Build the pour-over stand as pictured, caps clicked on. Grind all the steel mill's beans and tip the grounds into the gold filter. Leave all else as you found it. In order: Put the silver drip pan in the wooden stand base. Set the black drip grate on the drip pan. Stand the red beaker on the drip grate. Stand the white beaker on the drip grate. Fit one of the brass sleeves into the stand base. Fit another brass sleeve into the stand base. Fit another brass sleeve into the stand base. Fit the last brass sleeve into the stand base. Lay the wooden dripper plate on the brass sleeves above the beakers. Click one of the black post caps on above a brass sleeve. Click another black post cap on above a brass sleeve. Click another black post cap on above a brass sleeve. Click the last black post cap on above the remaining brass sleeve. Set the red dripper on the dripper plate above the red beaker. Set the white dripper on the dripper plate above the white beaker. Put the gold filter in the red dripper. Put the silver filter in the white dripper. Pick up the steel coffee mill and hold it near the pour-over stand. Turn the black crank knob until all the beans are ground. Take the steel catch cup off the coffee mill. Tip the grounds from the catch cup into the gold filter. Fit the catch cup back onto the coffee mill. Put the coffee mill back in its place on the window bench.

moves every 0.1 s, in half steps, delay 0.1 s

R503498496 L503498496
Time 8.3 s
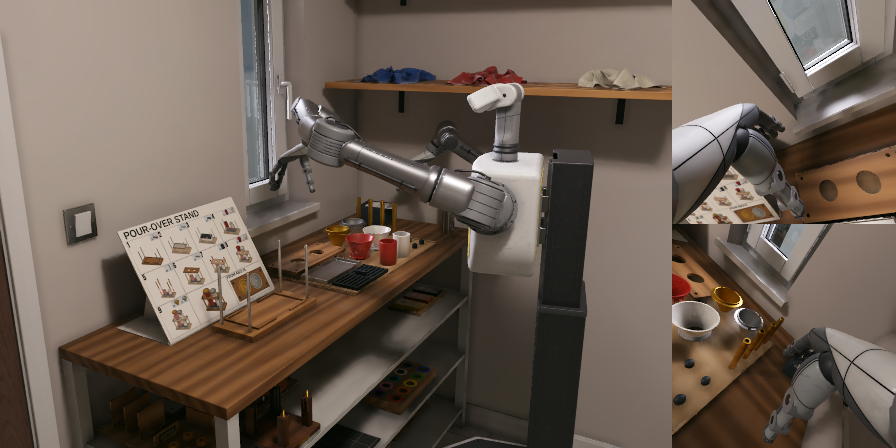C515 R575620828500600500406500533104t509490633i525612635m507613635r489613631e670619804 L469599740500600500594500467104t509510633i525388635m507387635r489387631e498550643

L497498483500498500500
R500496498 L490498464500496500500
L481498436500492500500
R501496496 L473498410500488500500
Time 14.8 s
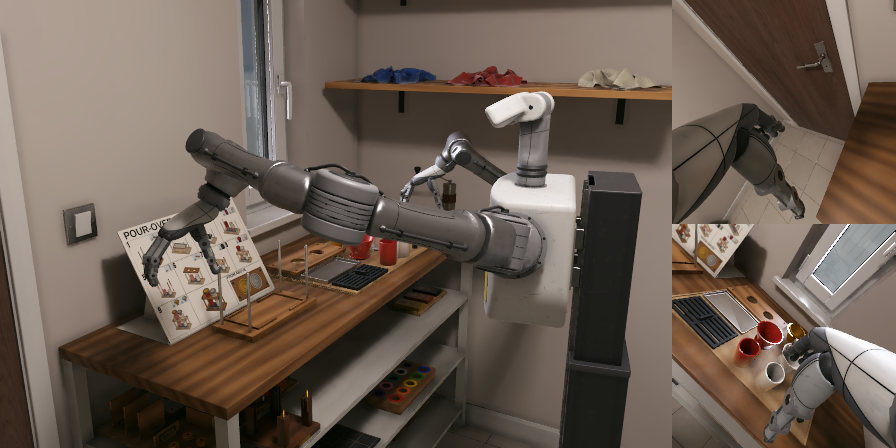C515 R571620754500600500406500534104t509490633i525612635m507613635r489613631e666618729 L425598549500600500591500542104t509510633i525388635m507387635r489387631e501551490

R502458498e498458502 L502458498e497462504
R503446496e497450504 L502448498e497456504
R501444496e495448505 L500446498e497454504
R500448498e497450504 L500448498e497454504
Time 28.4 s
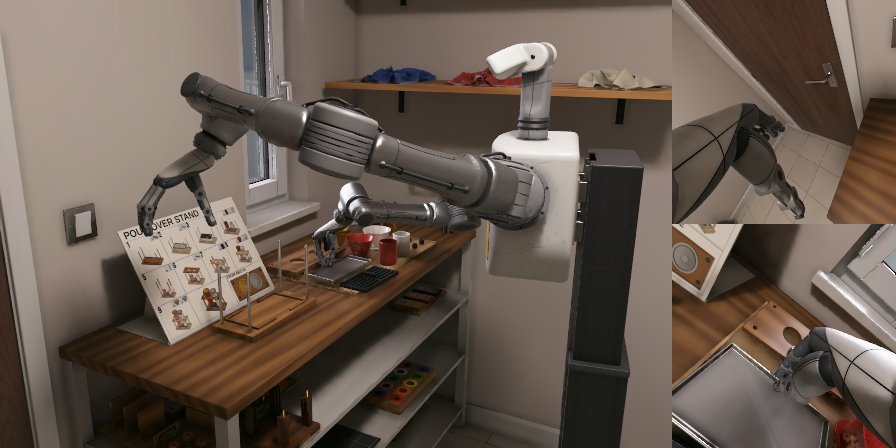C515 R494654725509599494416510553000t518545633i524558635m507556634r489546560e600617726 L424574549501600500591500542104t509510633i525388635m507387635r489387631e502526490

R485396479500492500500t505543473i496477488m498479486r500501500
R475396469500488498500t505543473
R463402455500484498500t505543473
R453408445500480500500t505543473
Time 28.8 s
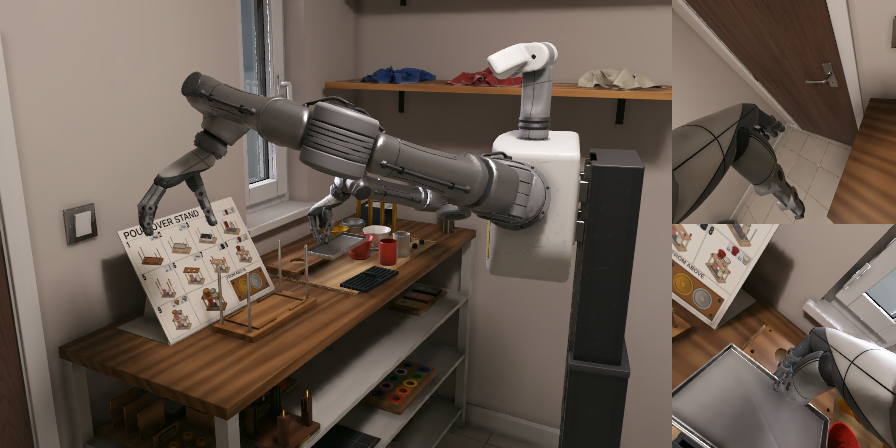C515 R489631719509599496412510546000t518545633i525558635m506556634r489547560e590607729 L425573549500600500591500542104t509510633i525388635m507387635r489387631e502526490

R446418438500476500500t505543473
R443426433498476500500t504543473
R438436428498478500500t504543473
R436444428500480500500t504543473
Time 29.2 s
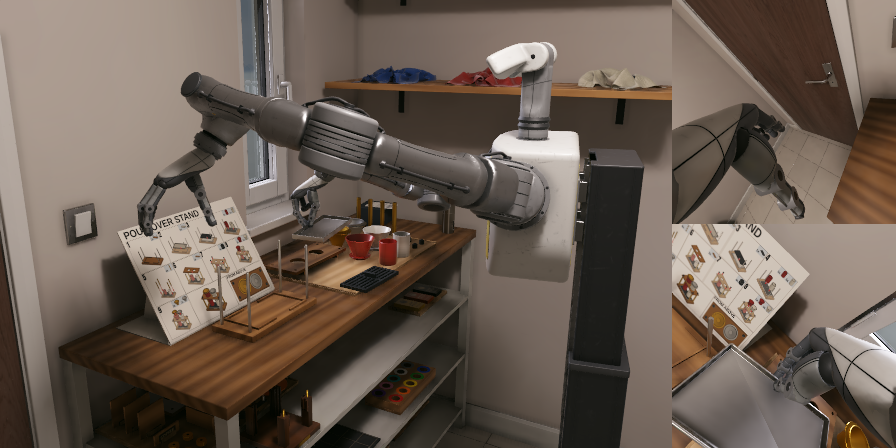C515 R479617707510599497406510532000t518545633i525558635m506556634r489547560e578601727 L424574549500600500591500542104t509510633i525388635m507387635r489387631e502526490

R432450425500482500500t504543473
R430456425500486500500t504543473
R428460422t504543473
R428466422t504543473
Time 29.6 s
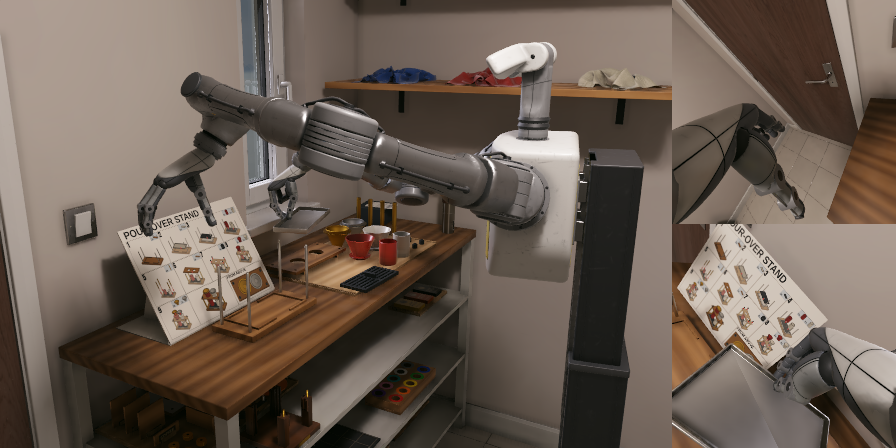C515 R462607689511599498403511521000t518545633i525558635m506556634r489547560e555592716 L424574549500600500591500542104t509510633i525388635m507387635r489387631e502526490

R427474420500504502500t504543473
R427480418500508502500t504543473
R429490416500514502500t503543473e431468421
R434502415500520502500t503543473
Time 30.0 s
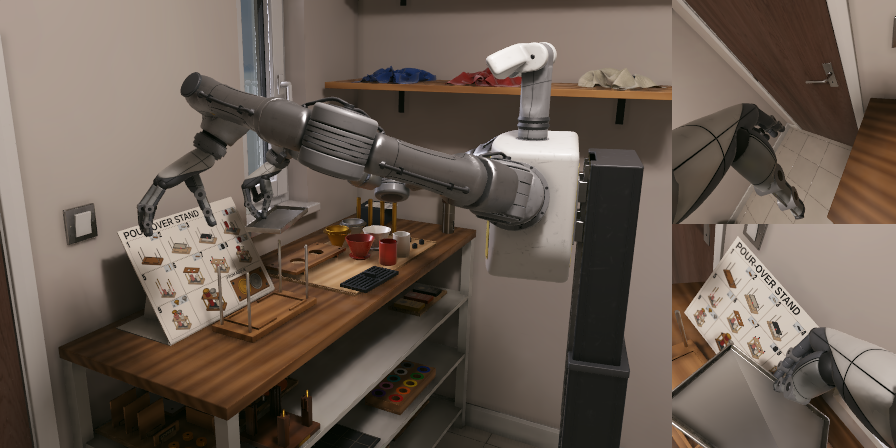C515 R448603674511599498404511524000t518545633i525558635m506556634r489547560e543587704 L424574549500600500591500542104t509510633i525388635m507387635r489387631e502526490

R449520422500522502500t503543473
R466540429500522502500t503543473
R490566441500522502500t503543473
R510584455500522502500t503543473
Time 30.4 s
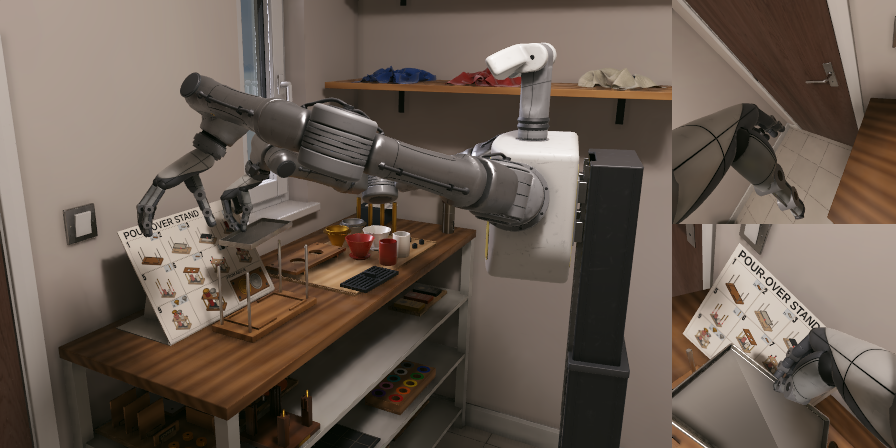C515 R437611656510599496409511540000t518545633i525558635m506556634r489547560e532587685 L424574549500600500591499542104t509510633i525388635m507387635r489387631e502526490

R524600470500520502500t503543473
R528604481500518502500t503543473
R524604488500512500500t503543473e521556487
R519600495500508500500t502543473e520546491
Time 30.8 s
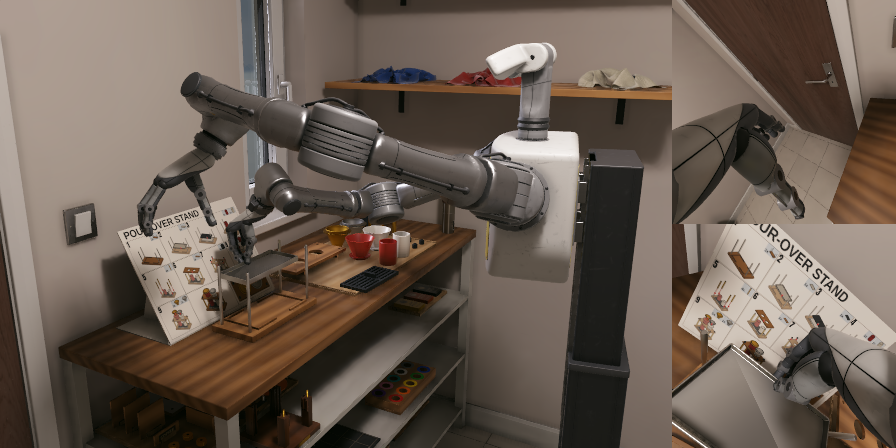C515 R441630651509599495414510551000t518545633i525558635m506556634r489547560e535598682 L424574549500600500591500542104t509510633i525388635m507387635r489387631e502526490

R512584500t502543473
R506564501t502543473
R504542501t502543473
R504526501t502543473
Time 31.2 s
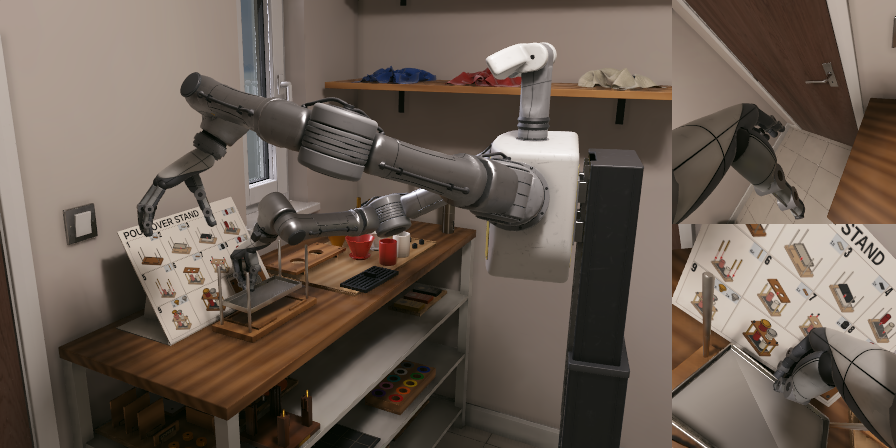C515 R443648651509599495416510553000t518545633i525558635m506556634r489547560e540607680 L424574549500600500591499542104t509510633i525388635m507387635r489387631e502526490

R504512501t502542473
Rt502542473
R502500502t502542474
R502502502t502543474
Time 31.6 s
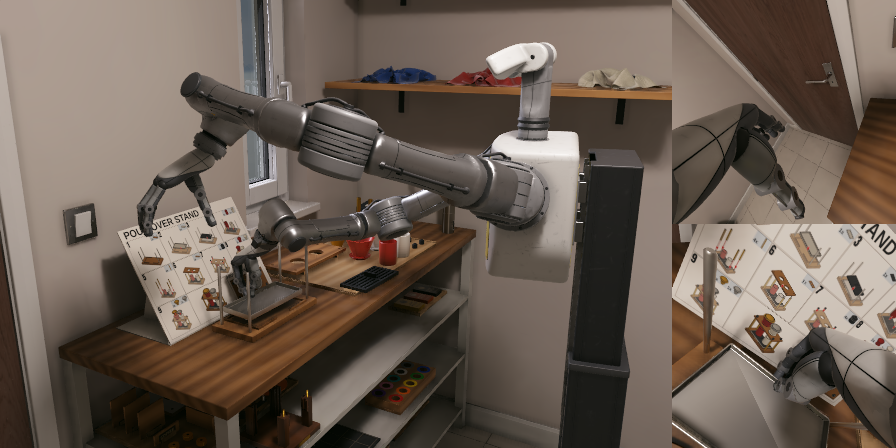C515 R442650651508600495416510553000t518544633i525558635m506556634r489547560e540608680 L424574549500600500591499542104t509510633i525388635m507387635r489387631e502526490

Rt501543474
Rt501542474
R504498501t501542474
Rt501542474
Rt501542474
Rt501542474
Rt501542474
Rt501542474
R504496503t501542474
R506496503t500542474
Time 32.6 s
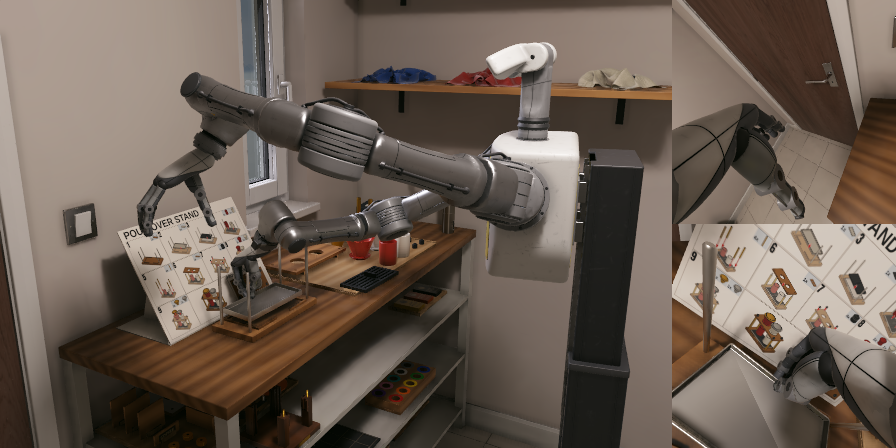C515 R442651651508600495416510553000t518544633i525558635m506556634r489547560e540609680 L424574549501600500591499542104t509510633i525388635m507387635r489387631e502526490

Rt500542474
R504496501t500542474
Rt500542474
Rt500542474
R504502501498496500500t500542474
R509510497496486501500t500542474
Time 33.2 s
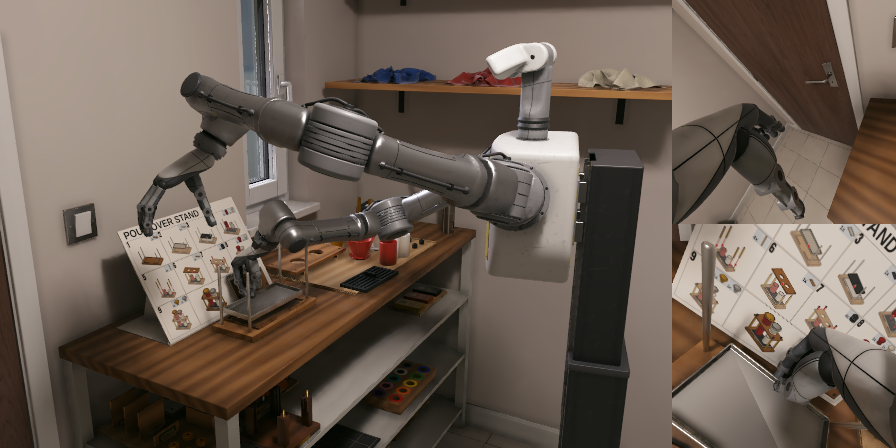C515 R443651651508599495415510553000t518544633i525558635m506556634r489547560e541609680 L424574549500600500591499542104t509510633i525388635m507387635r489387631e502526490

R511516498495484503500t500542474
R509520497498488502500t500542474
R506518499498492502500t499542474
R504514499t499542474
